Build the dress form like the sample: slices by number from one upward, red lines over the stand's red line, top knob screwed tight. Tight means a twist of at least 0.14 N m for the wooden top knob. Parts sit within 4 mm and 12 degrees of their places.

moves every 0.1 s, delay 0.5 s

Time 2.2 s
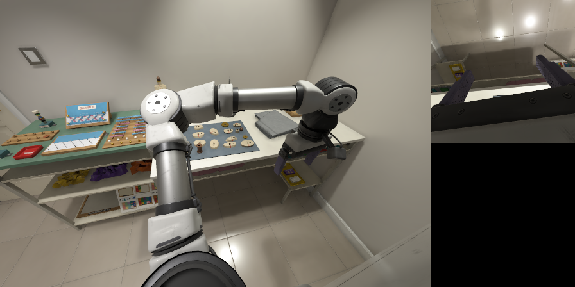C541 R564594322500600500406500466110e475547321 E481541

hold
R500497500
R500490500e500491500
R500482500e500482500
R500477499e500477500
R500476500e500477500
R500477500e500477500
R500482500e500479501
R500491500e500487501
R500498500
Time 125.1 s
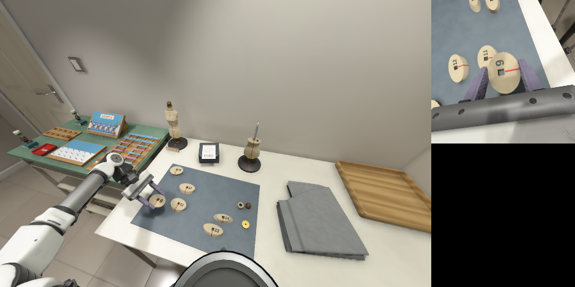C541 R445646323565571474464500407052e416590249 E509540

R538470524
R537470524500499499500
R538470525500498499500
R538470525e513482529
R538470524501499500500
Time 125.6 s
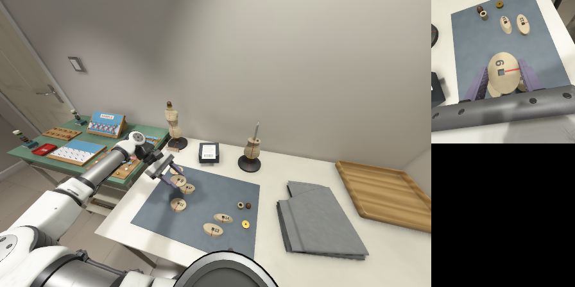C541 R467630337566571475466500406052e417582262 E509540

R538470524
R538470524500499500500
R538471525500498500500
R538472525
R539472525500499499500e526484529
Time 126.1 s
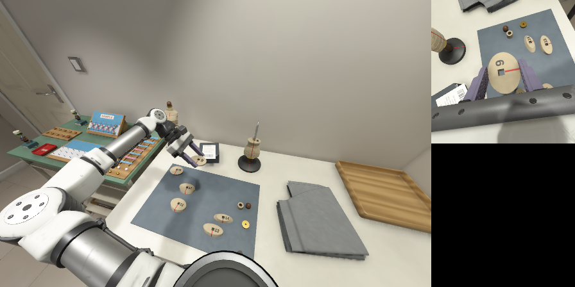C541 R487614350567570476467499405052e423575278 E509540

R540473525500499499500
R541475525500498500500
R542479526
R544483527
R545490527501498500500
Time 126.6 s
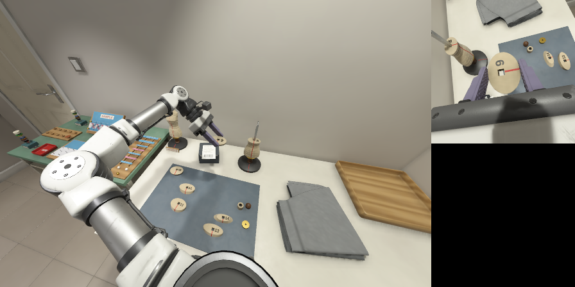C541 R508598364567571478469500405052e434567295 E509540

R545499526
R541506523e535501521
R535512520500498500500
R526510515
R516505509
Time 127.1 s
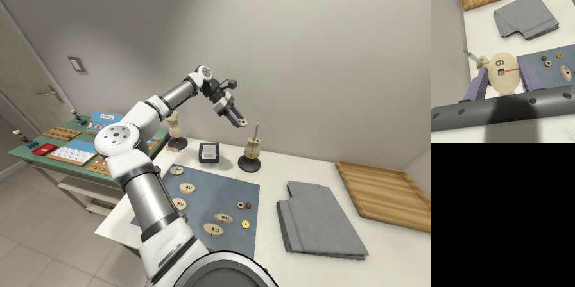C541 R531585378568570479471499404052e452560311 E509540

R509500505
hold
hold
hold
hold
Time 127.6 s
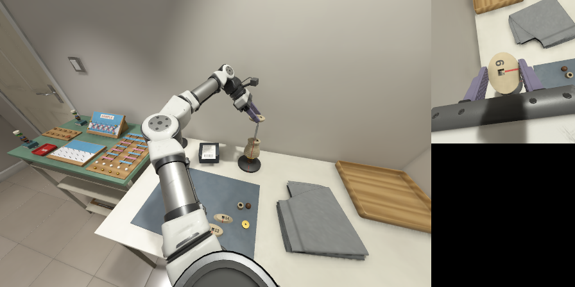C541 R551588390568571481473499404052e470561322 E509540

R500505500
R500511500
R500516500
R500518500
R500518500
R500519500
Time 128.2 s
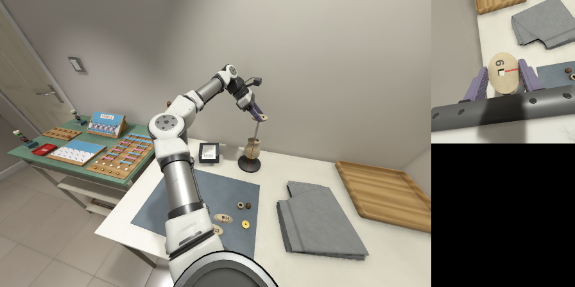C541 R553588391568571481474500403052e472561323 E509540

R500524500
R500530500
R500535500
R500538500e496515500
R500531500
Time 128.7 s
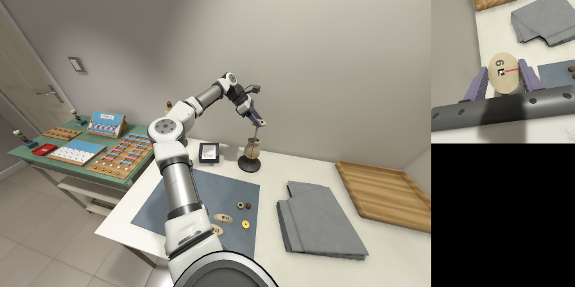C541 R553596391568571481474500403052e471565324 E509540

R500521500
R500513500
R500509500
hold
R499501500
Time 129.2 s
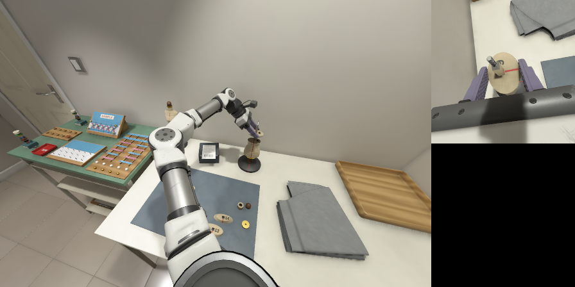C541 R553612391568571481474500404052e468573324 E509540

hold
hold
R500501500500500500518
hold
hold
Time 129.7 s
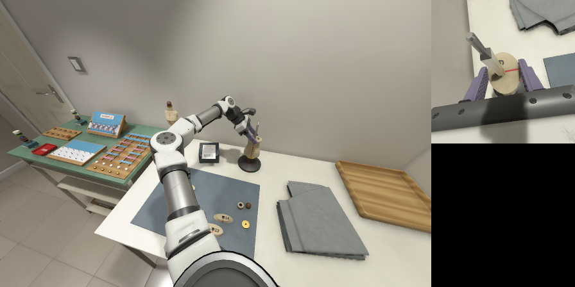C541 R553619391568571481474500403052e468576325 E509540

hold
hold
hold
R498497501
R494493502
R488486503
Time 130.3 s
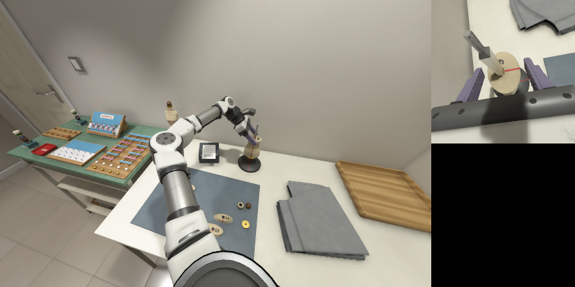C541 R553620391568571481474500404070e468577324 E509540

R482478504
R475480504500500501500
R468490501500499502500
R461503497501499502500
R455514494501499503500
R452521493500499503500e473503483
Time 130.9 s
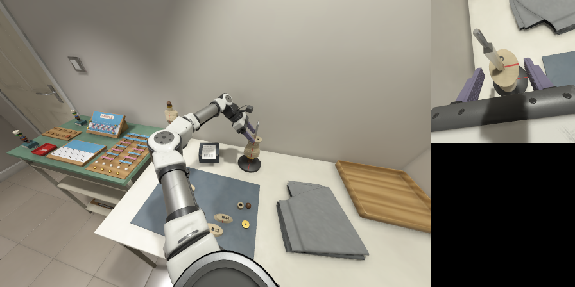C541 R549615392568571481474500403070e467575324 E509540

R452523492500499503500
R453523491501499503500
R452524491501500503500
R452523492501500503500
R452522492500499503500
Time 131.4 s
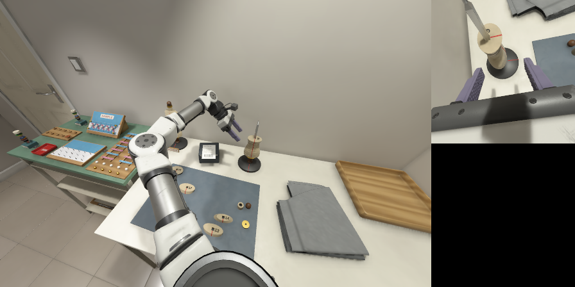C541 R529615391566574484476500403070e458573318 E509540

R451522492500499503500e484504485
R451521492500499503500
R451520493501499504500
R451521493501499504500
R451520493501499503500
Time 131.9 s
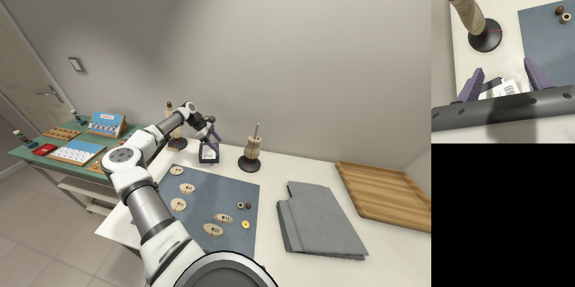C541 R503628386562577486477500403070e444577309 E509540

R451521492500499503500
R451521492500499503500
R452521492501499503500
R456519493501499503500
R462516494500499503500
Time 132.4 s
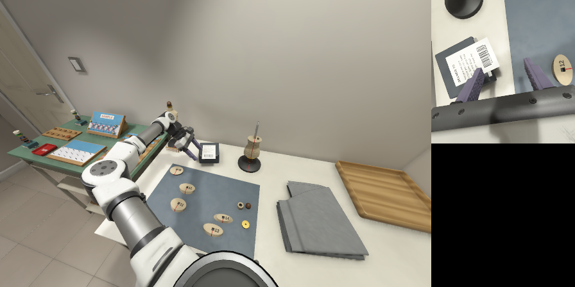C541 R476639382558581488479500402070e436581301 E509540

R472512496500499503500
R483509497
R491505498
hold
hold
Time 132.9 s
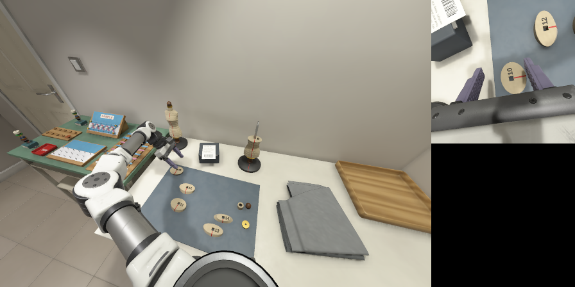C541 R451650377554583490481500402070e432586295 E509540

R500499501
hold
hold
R503505499
R507510498
R510518498e499505497
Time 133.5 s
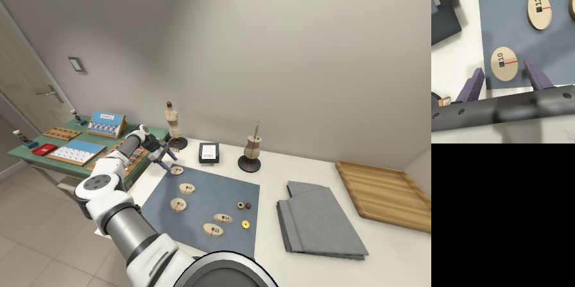C541 R444653376552585490482500402070e432588295 E509540

R511524498e500508498
R508522498e501507501
R505515499e501507500
R502507500
R500502500
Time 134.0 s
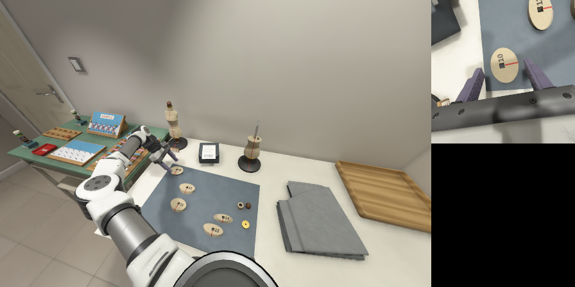C541 R446655376552585490482500402070e432589295 E509540

hold
R500500500
R500500500500500500460
R500500500500500500460
R500500500500500500460
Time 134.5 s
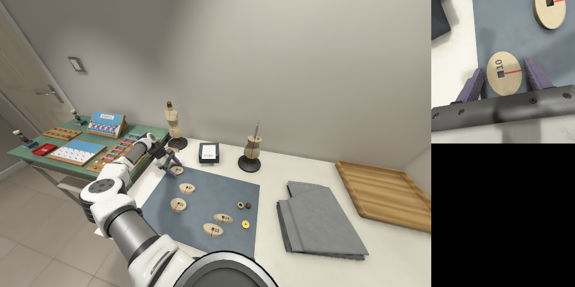C541 R449664375552585490482500402070e432592295 E509540

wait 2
R500500500500500500460
R500499500500500500490
R500494500500500500490
R501487500500500500490
R506478501
R513472502
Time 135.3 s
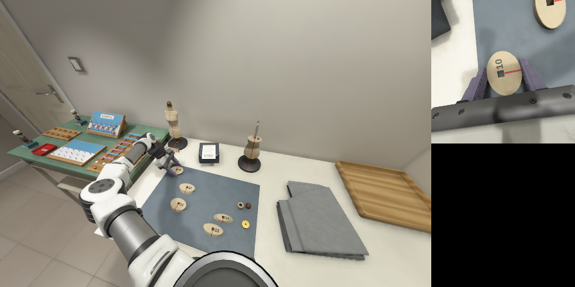C541 R449664375552585490482500402057e432593295 E509540

R525469504500501500500
R536468506
R543468506500501500500
R544468506
R543467505500501499500e507479507
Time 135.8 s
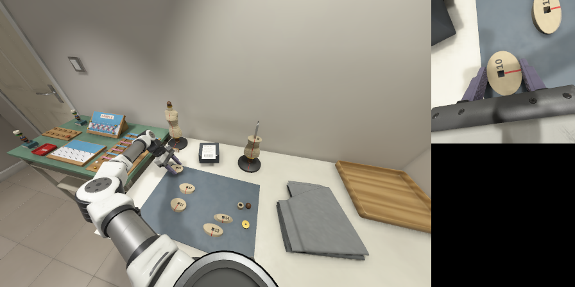C541 R450659375552585490482500402056e431590294 E509540

R542466505
R541465505500501500500
R541465505
R540463505
R540464505500501499500
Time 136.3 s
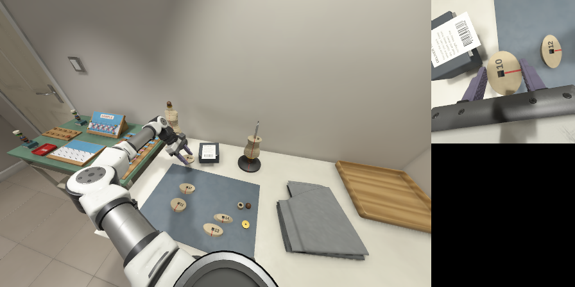C541 R469642378552585489480500402056e432580296 E509540

R540463505
R540463504e519478513
R540464504500501500500
R540464505
R540464505
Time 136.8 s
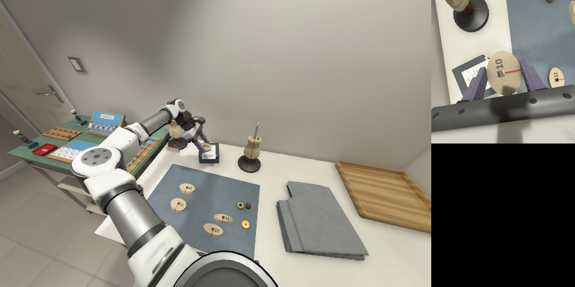C541 R492623381552585489479500402056e438569301 E509540

R541465505
R543468505500501500500
R545471506
R547480508500501500500
R547489508500502500500e536495517
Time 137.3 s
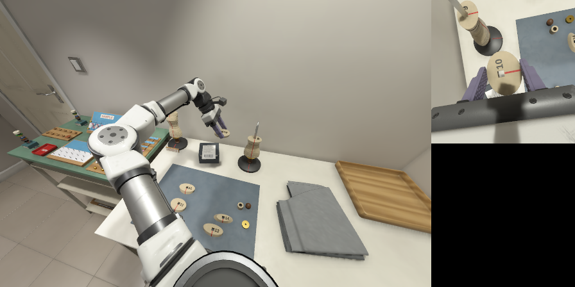C541 R513603384552585488477500403056e449559308 E509540

R541502508e531500514
R533510507
R522508505
R514502503500501500500
R506499502
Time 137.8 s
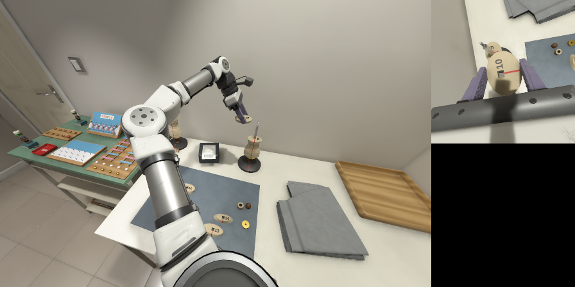C541 R537587387551585487476499403056e466552317 E509540

R502499500
hold
hold
R500500500
hold
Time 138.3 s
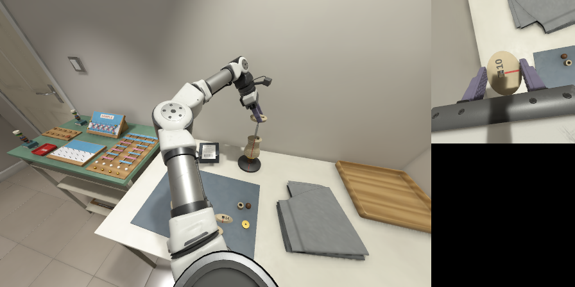C541 R553588391551585486474499403056e478553323 E509540

R500503500
R500507500501499500500
R500512500
R499515500
R499517500
R500518500
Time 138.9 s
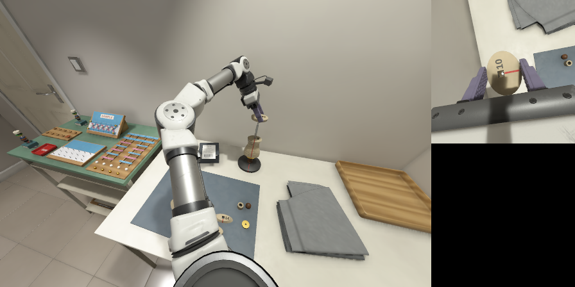C541 R554588391551585486474499404056e478553323 E509540

R500520500
R500523500
R500528500
R500533500
R500531500e496512502
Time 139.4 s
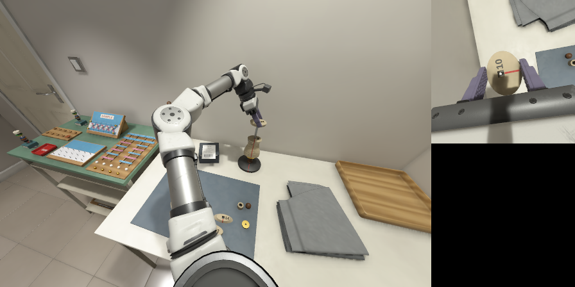C541 R553595391551585487475500403056e476556323 E509540

R500523500e497508501
R500514500e499505501
R500509500e499505501
R500506500e500503501
hold
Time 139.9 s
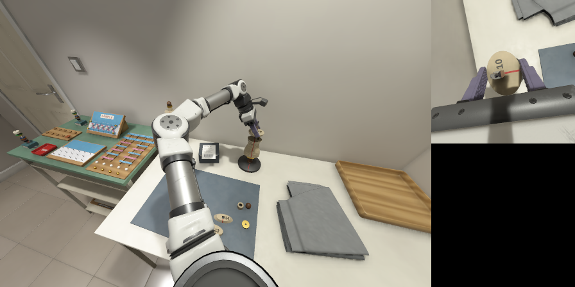C541 R554610391551585487475500403056e473562324 E509540

hold
R500501500500500500500
hold
R500501500500500500514
hold
